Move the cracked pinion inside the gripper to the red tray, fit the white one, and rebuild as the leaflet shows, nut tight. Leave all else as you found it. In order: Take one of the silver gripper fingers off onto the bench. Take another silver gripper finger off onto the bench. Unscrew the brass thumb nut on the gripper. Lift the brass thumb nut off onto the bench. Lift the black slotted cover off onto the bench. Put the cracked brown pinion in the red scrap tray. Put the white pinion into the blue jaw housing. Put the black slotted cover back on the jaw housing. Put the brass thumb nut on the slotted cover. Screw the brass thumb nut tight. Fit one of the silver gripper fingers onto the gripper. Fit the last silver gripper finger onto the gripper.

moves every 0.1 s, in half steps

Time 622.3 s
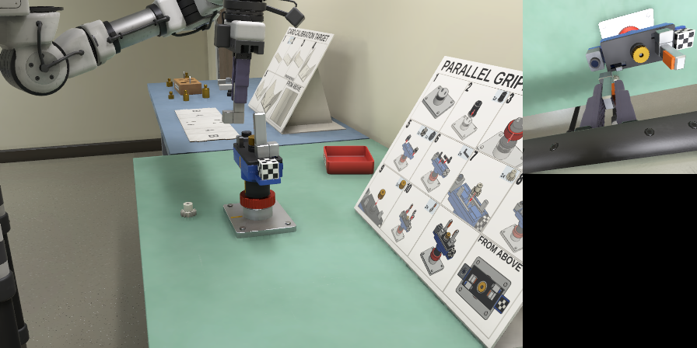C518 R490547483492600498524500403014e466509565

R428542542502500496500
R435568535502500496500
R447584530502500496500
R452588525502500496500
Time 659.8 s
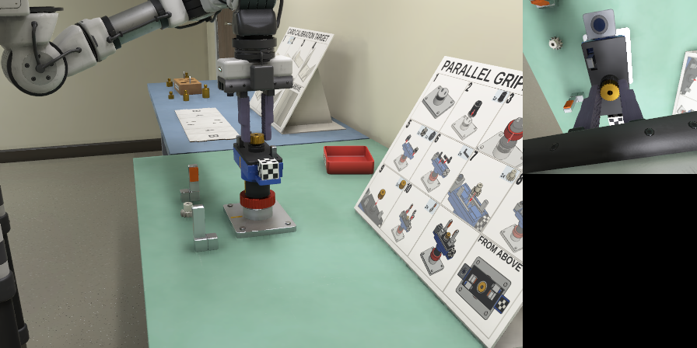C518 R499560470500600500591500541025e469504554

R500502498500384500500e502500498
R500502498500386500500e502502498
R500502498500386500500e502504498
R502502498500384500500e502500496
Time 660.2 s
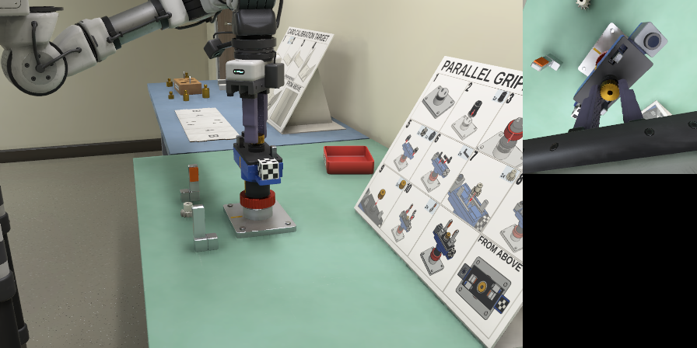C518 R499560469500600500530500595025e469504554

R502502498500384500500e504506498
R502502498500384500500
R502502500500386500500e500498498
R502502500502386500500e502506500
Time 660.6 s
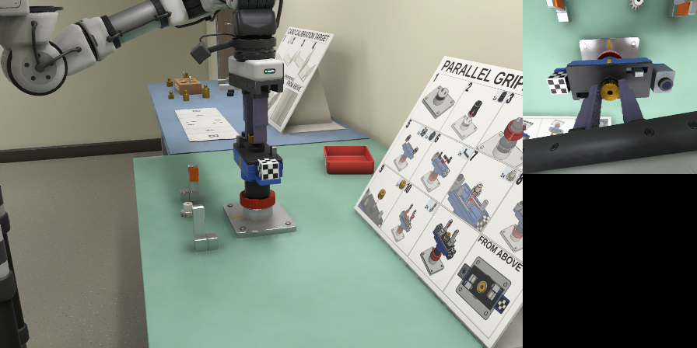C518 R499560469500600500450500587025e469503554

R502502500500384502510e502504498
R502502500500384500509e504508500
R500502500502392500500
R500502500502432500500
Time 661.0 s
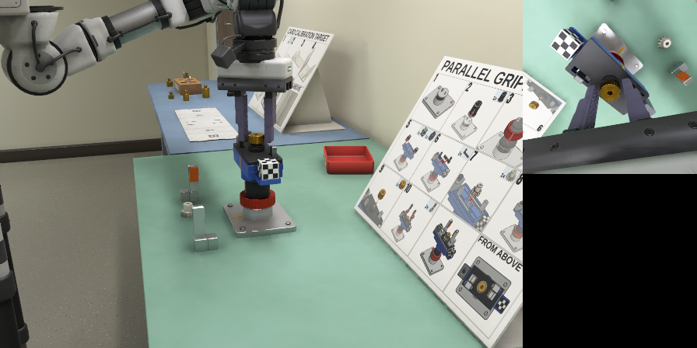C518 R499561469500600500403500526034e469504554

R500498500500474500500
hold
hold
hold
hold
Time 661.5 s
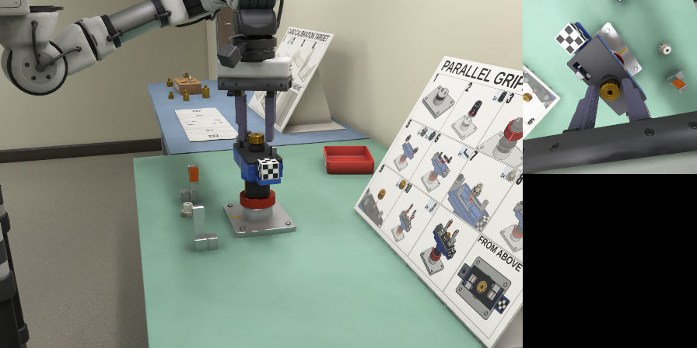C518 R499560469500600500402500521034e469503554

R500500500500546500500
R500500500500592500500e512534501
R500502500500614500500
R500500500500614500500
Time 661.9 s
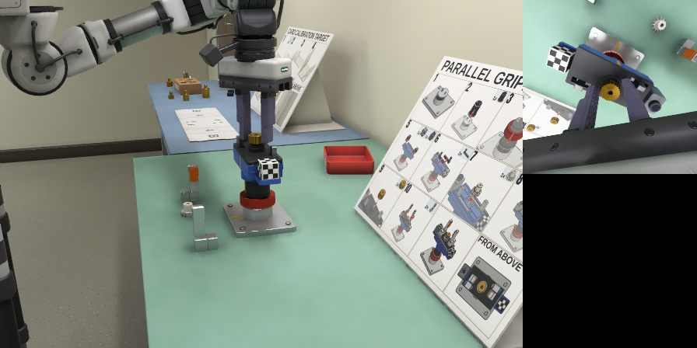C518 R499561469500600500426500568034e471508554

R500500500500616500500
R500500500500616500500
R502500500500614500500
R500500500500614500500e508532499
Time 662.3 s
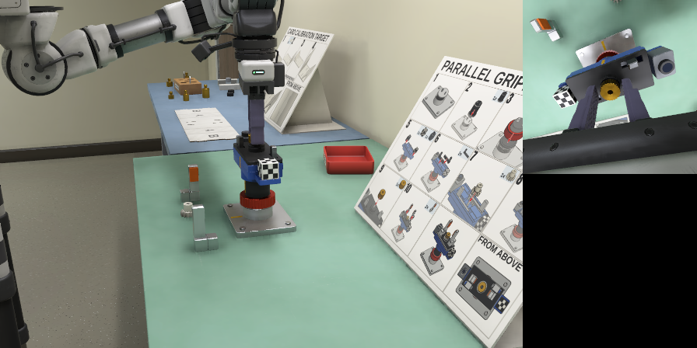C518 R500560469500600500500500600034e472513554

R500500500498616500500
R500500500500616500500e502508500
R500500500500614500500e498490500
R500500500500614500500
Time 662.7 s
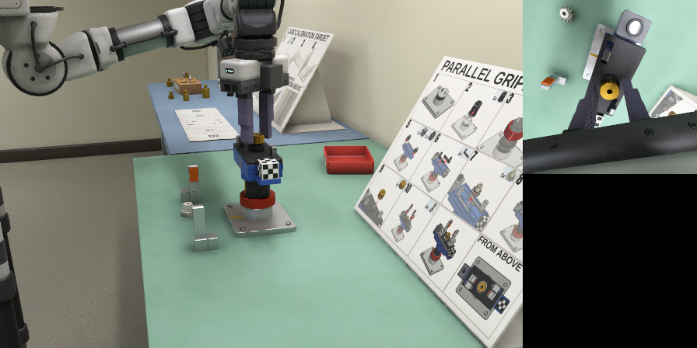C518 R499560469500600500574500567034e473516554

R500500500500616500500
R500500500500616500500e498496502
R500500500500614500500
R500500500500614500500
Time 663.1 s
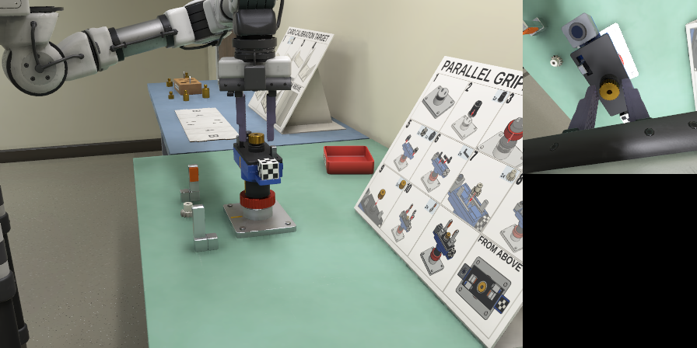C518 R500560469501600500599499490034e473517554

R500502500500616502500e502508500
R500500500500616502500e496486502
R500498500500614500500
R500500500500614500500
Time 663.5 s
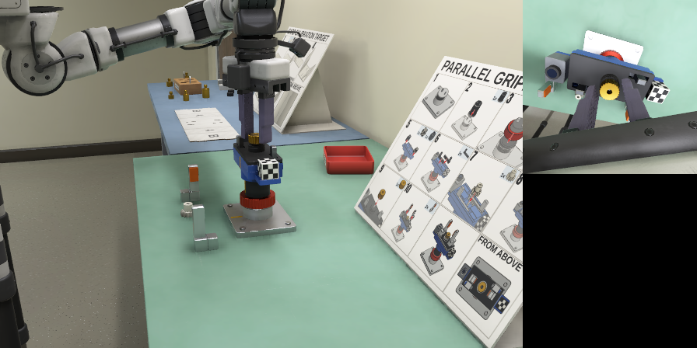C518 R499560469500600500559500419034e473517554

R500502500498616500500e498496502
R500500500498616500500e496486502
R500498502500614500500
R500500500500614500500
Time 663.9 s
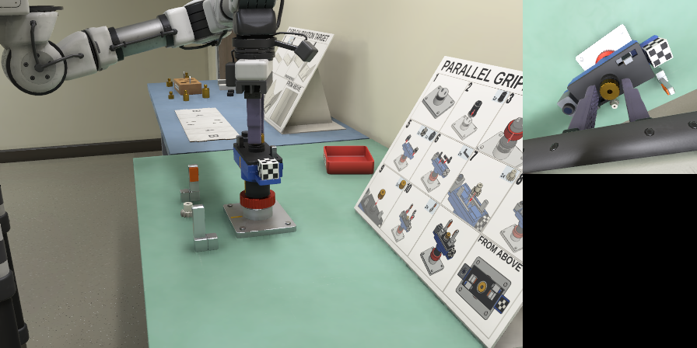C518 R499560469500600500480500402034e473517554

R500502500500616500500e500496498
R500500500500608500500
R500500500500568500500e498494500
R500500500500526500500
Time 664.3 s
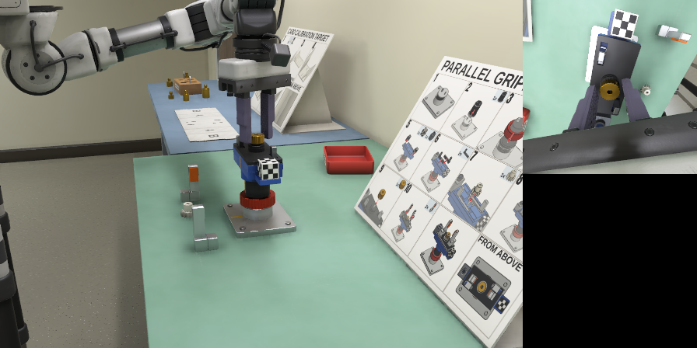C518 R499561469500600500421500439034e473517554

R500500500
R500498500500500500466
hold
R500502500
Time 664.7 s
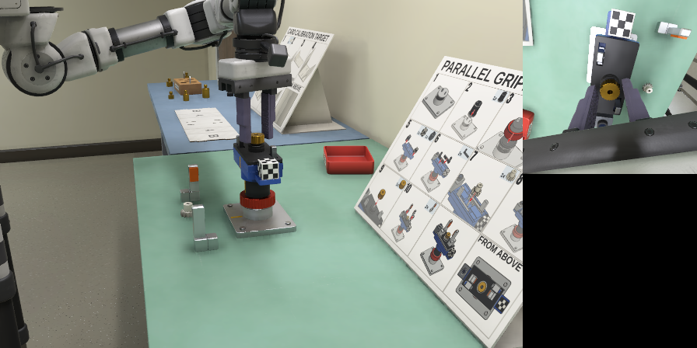C518 R500560469500600500420500440034e473517554

hold
hold
hold
hold
hold
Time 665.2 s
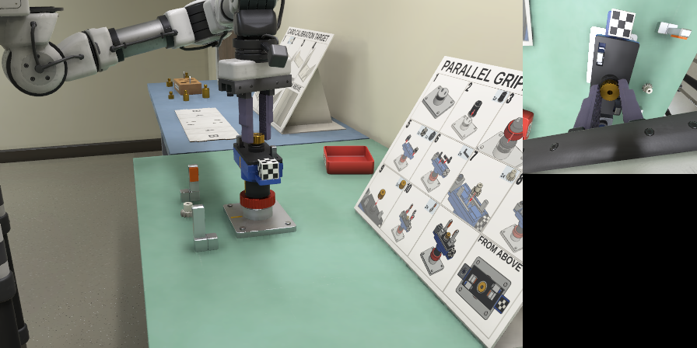C518 R499561469500600500420500440025e473517554

R500500500500454500500
R500500500500408500500
R500500500500386500500
R500500500502386500500
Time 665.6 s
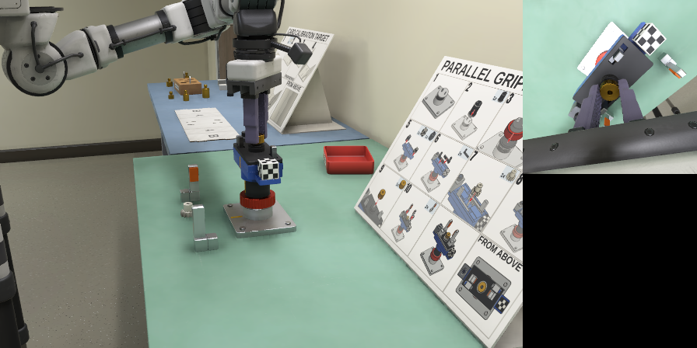C518 R500561469500600500471500404025e472513554

R500500500502386500500
R500500500500386500500
R500500500502384500500
R500500500502384500500
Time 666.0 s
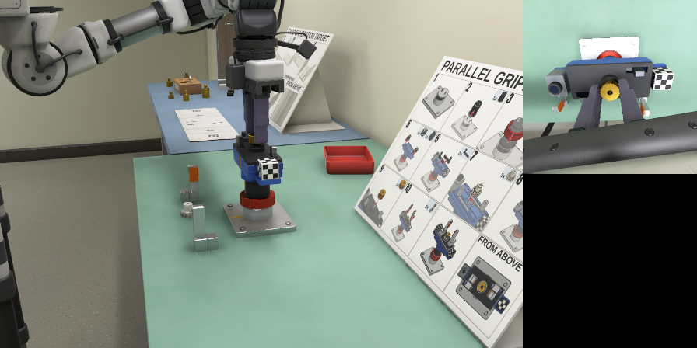C518 R500561469500600500551500414025e470507554

R500500500502384500500
R500500500500386500500e500496498
R500500498500386500500
R500500498500386500500e502502498
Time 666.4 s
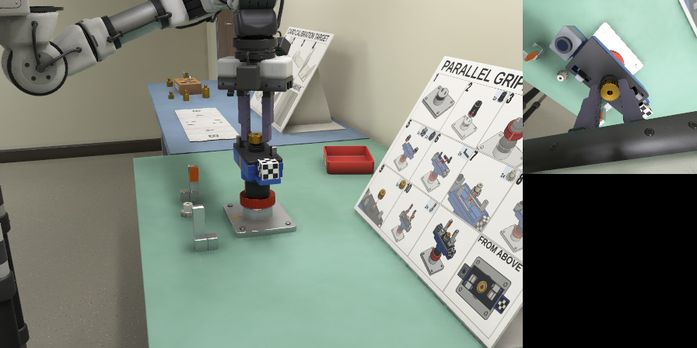C518 R500560469500600500598500480025e469504554

R500500498500384500500e502504500
R500500498500384500500e502502498
R500500498500386500500e502506500
R500500498500386500500
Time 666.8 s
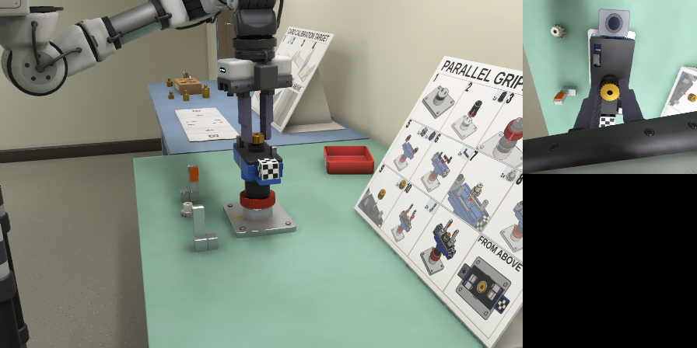C518 R499560469500600500581500559025e469504554

R500500500500386500500e500500500
R500500500500384500500e502504500
R500500498500384502500e502500498
R500500498502386502500e504506498
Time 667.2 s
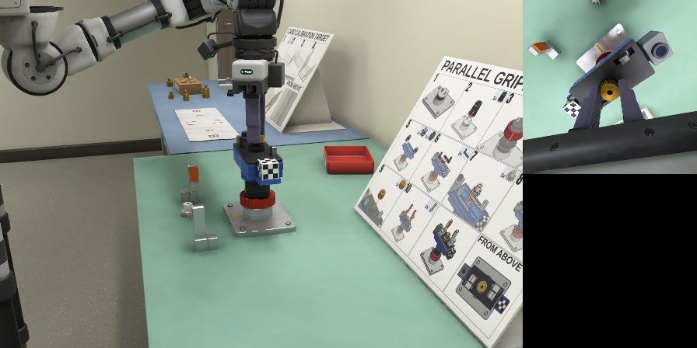C518 R499560469500600500510500599025e469504554

R500500498502386500500
R500500500500384500500e500500500
R500500500500384500500e500500500
R500500500502386500500e500500500
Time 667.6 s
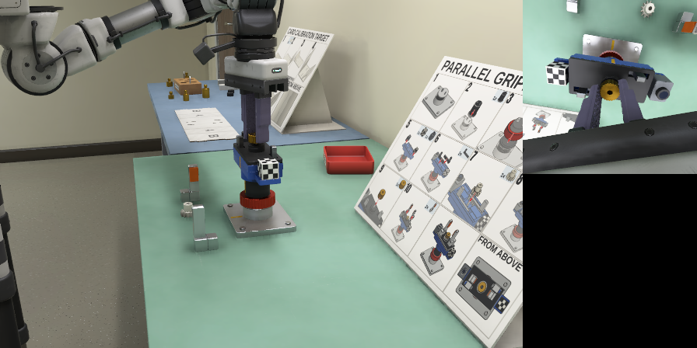C518 R499560469500600500433500575025e469504554

R500500500502386500500e504508498
R500500500500392500500
R500500500500430500500
hold
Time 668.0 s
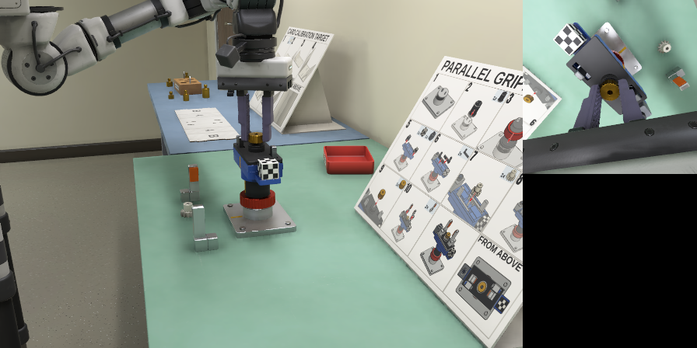C518 R499560469500600500403500522025e469503554

hold
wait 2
R500496500
R500492500
R500490500
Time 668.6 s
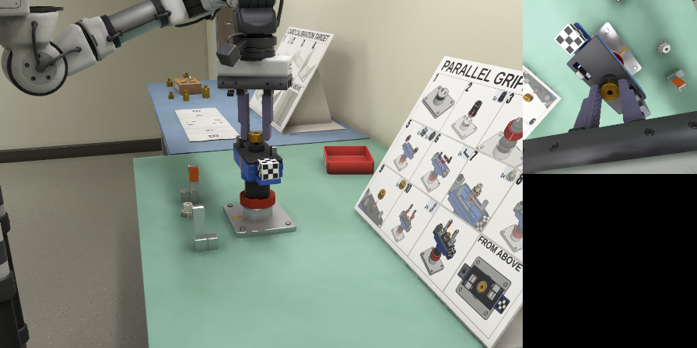C518 R499560469500600500403500522025e469503554

R500490500
hold
hold
hold
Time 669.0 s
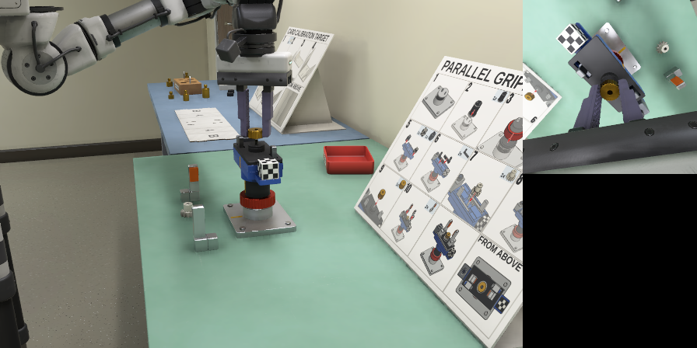C518 R499558469500600500403500522025e469502554

R500490500
R500482500500506500500
R500486500500542500500
R502496500500584500500e512530501
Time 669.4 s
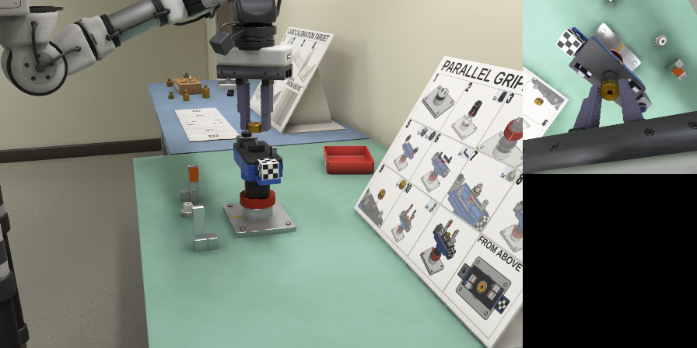C518 R499556469500600500409500542025e469502554

R502500500500604500500
R500500500500608500500
R498500500500608500500
R500500500500608500500
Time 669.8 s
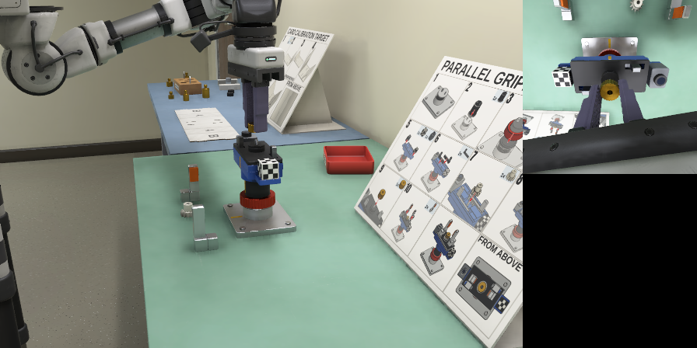C518 R499556469500600500465500594025e471509554

R500500500500608500500
R500500500498608502500
R500500500500608500500e502508500
R500500500500608500500e500500500
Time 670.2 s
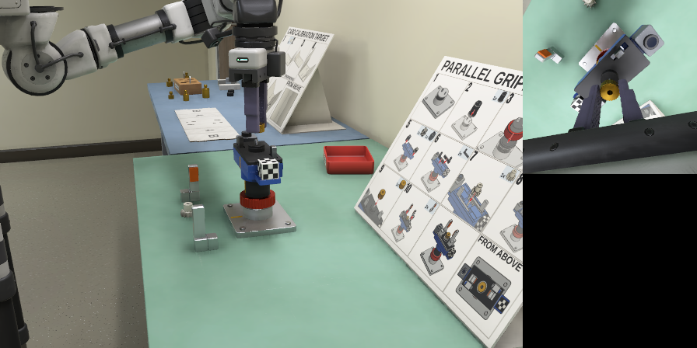C518 R500556469500600500542500591025e473513554

R500500500500610500500
R500500500498610502500e500502500
R500500500498608500500e498494500
R500498500500608500500
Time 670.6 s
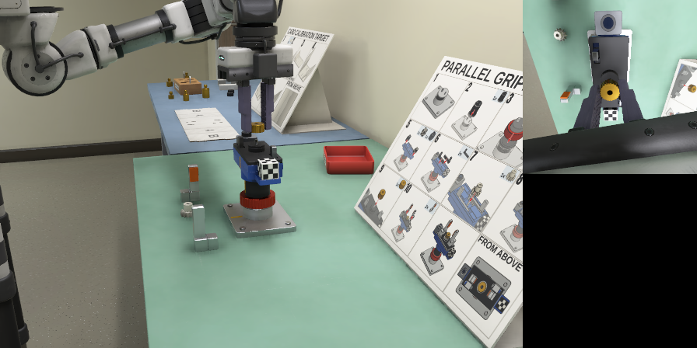C518 R500556469500600500594500534025e472513554

R500500500500608500500e500498500
R500502500500608500500e498492500
R500498500500608500500
R498498498500602500500
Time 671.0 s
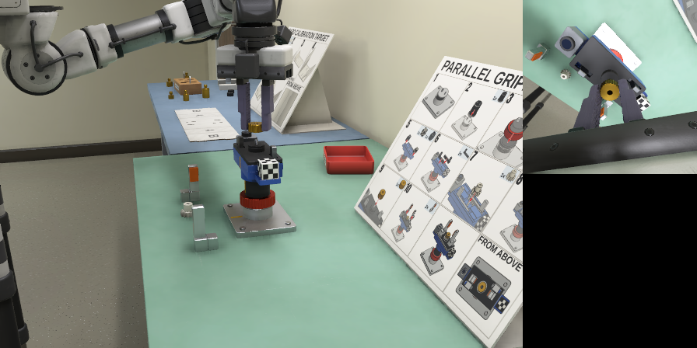C518 R499556469500600500591500458025e473513554

R488492497500572500500e498494500
R473486493500540500500e490468501
R454504487500526500500e494478499
R438534481500528502500e502506500
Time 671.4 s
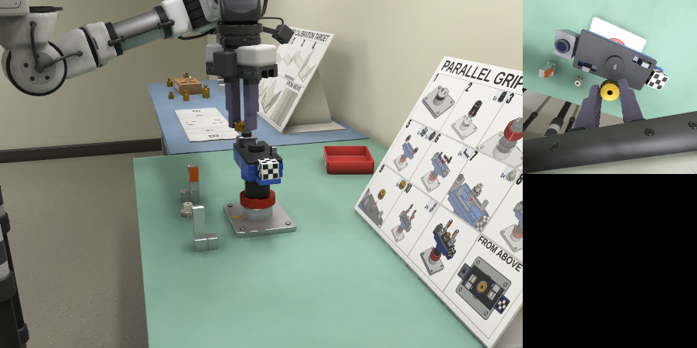C518 R492556467500600500573500432025e472510554

R427560478500534502500
R423568476500536500500
R423570476498538500500
R425572478498536502500
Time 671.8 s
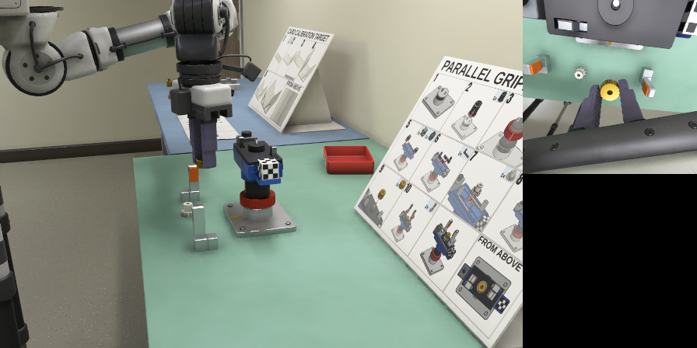C518 R477571462500600500552500415025e474516552

R431576479500536502500
R440576480500536500500
R452572485500532500500
R467564491500526500500
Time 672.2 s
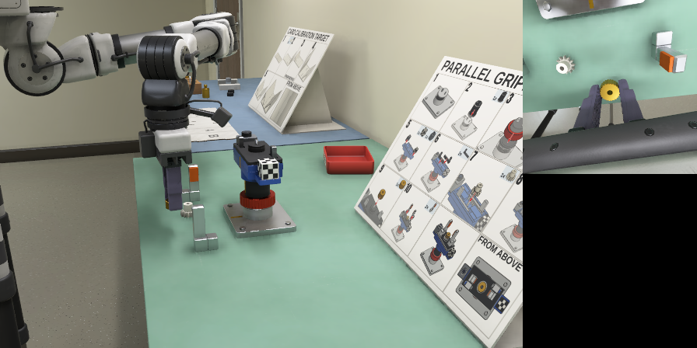C518 R465586458500600501530501405025e477524547

R483552496498516500500
R494540499498510500500
R498526500
R500514500
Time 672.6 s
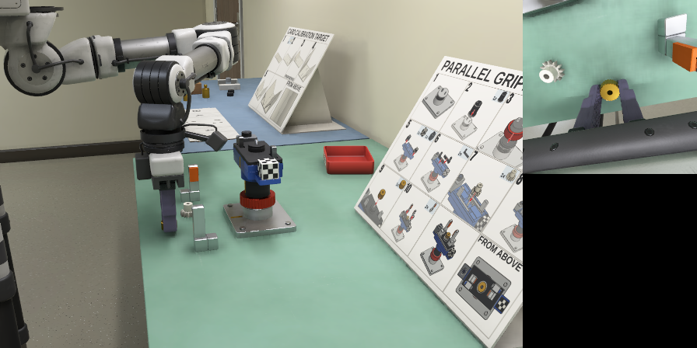C518 R463594458500600500524500403025e478529547

R500510500
R500508500
R500506500
hold
hold
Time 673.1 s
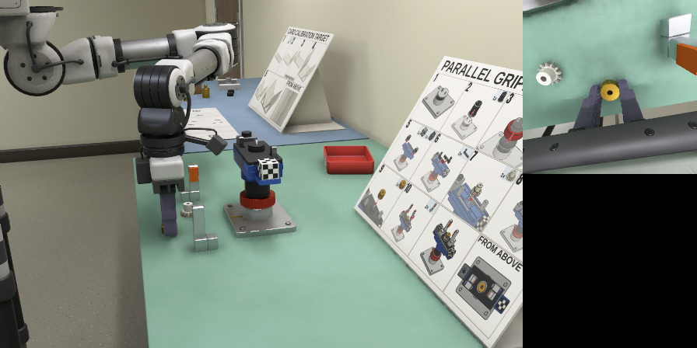C518 R464595458500600500524500403025e478529547

R500502500500502500517
hold
hold
hold
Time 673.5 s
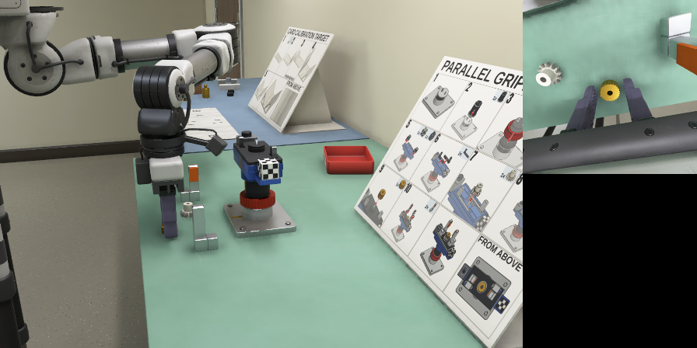C518 R464596458500600500523500403042e478529547

hold
hold
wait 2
R504470500
R510440503
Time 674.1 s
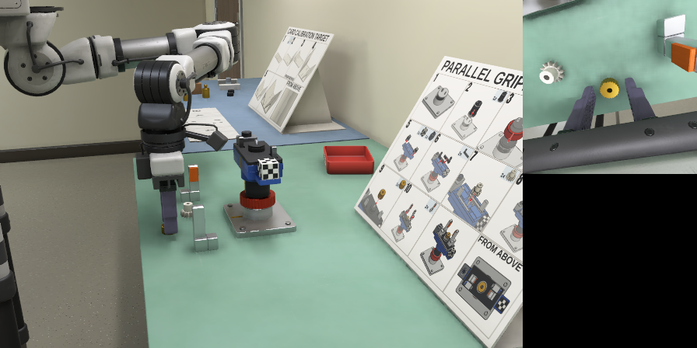C518 R464592458500600500523500403042e478528547

R529422509
R546418515
R556416518
R558418518e489474513
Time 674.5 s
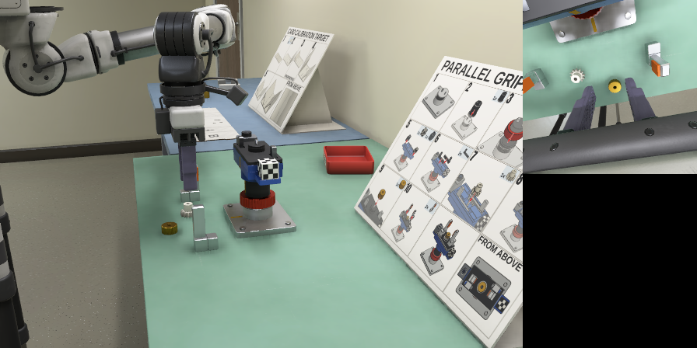C518 R474574461500600500523500403042e475520551

R560418518e491476509
R562420517e491470507
R564422519
R567428521
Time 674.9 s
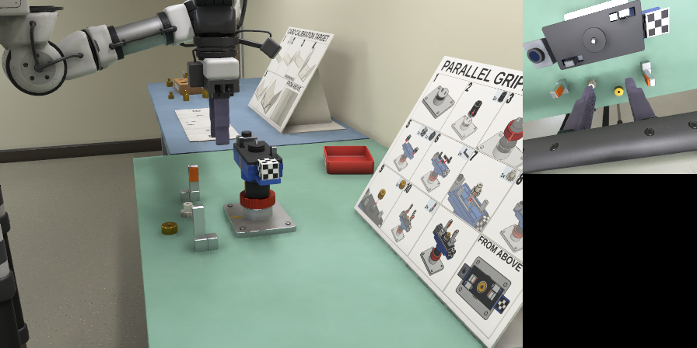C518 R487557465500600500523500403042e473514553

R569448523
R567472521
R550504515
R529528509
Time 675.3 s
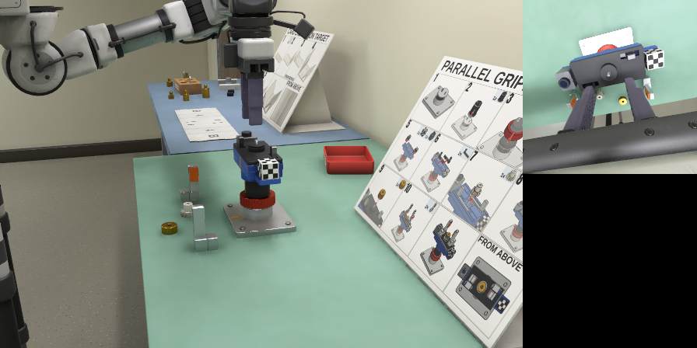C518 R498553469500600500523500403042e473513553

R512526503
hold
hold
R500500500
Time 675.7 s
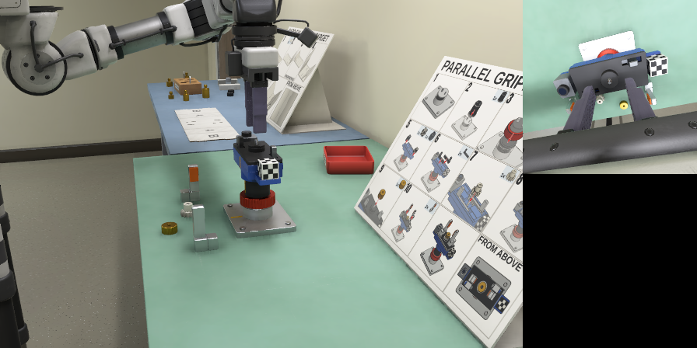C518 R499556469500600500523500403042e473514554

R500504500
R500520500
R500538500
R500542500
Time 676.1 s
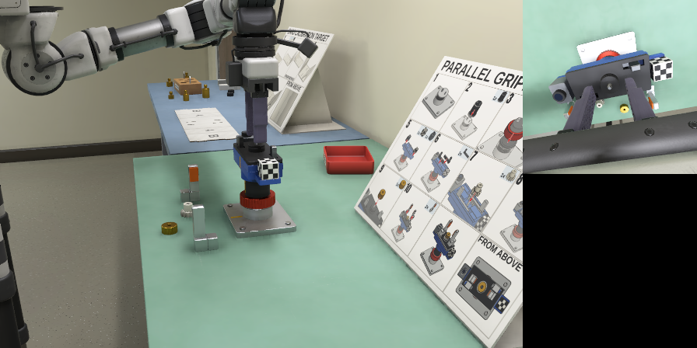C518 R500560469500600500523500403042e473516554

R500534500
R500518500
hold
hold
R500500500500498500460
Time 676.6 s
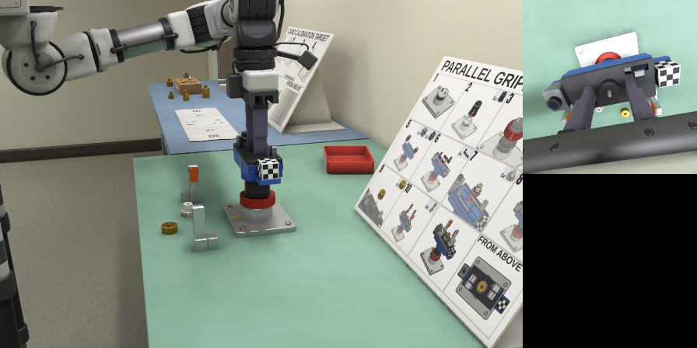C518 R500564469500600500523500403042e473518555

R500500500500498500460
R500500500500500500460
hold
R500500500500500500461
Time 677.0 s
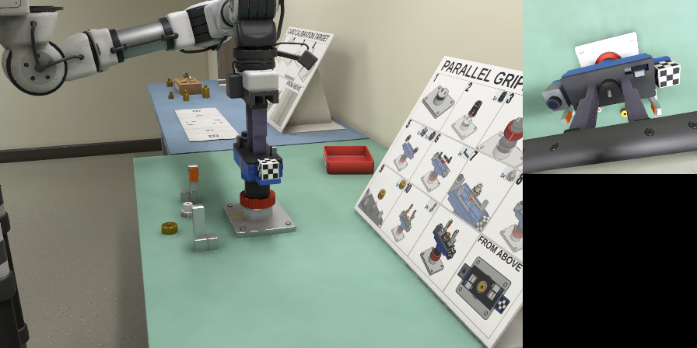C518 R500564469500600500524500403027e473518555

hold
hold
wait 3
R500480500
R500458500
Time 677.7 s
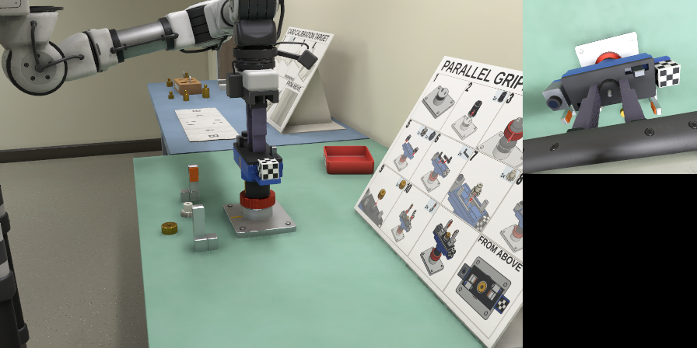C518 R500563469500600500524500403027e473518555

R500434500
R500418496
R502406484
R503408468
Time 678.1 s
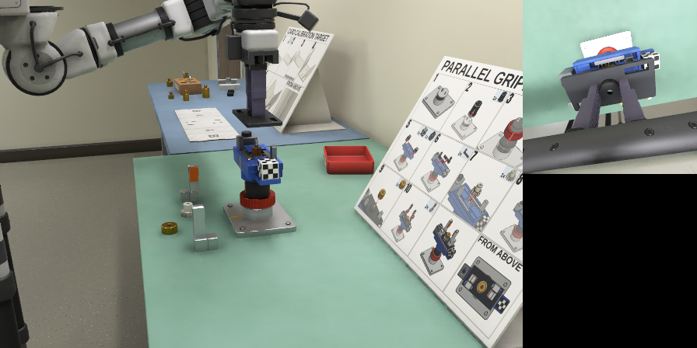C518 R500547468500600500524500403027e473510551

R505440437
R507482411
R507520399502500500500
R507542399
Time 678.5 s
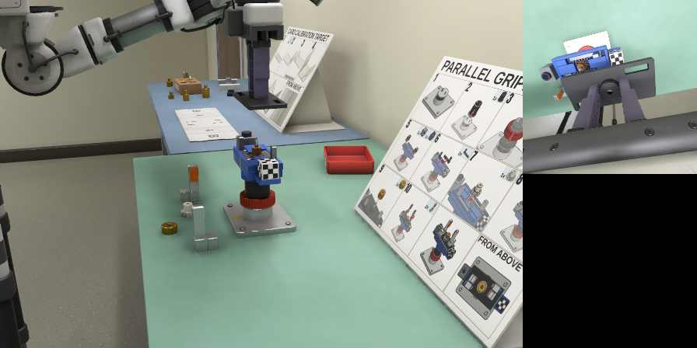C518 R501541452500600501524501403027e476505535

R505554401
R506560405
R505570413
R506582425
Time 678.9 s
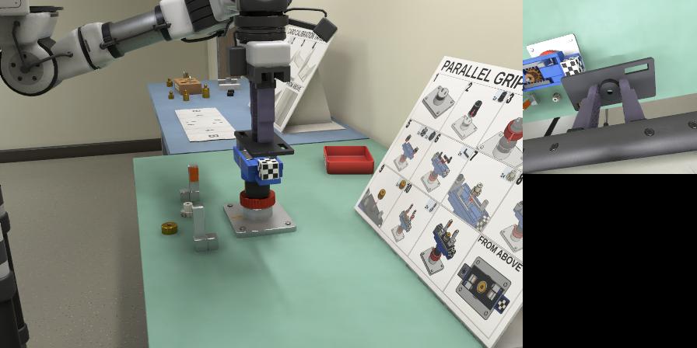C518 R502553432500600501524501403027e479510517

R504594443
R502602462
R502606480
R501602492
